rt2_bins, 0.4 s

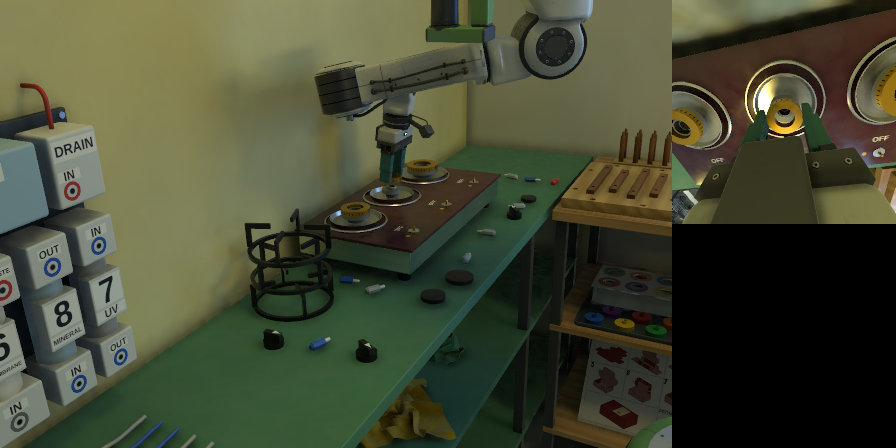R 739 -182 146, 14 0 -99, -1 -100 0, 49. Base. Camera -3 1261 658, 50 -79 -37, -86 -51 -6

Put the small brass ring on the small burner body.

0 128 128 115 128 128 128 155 128 128 128
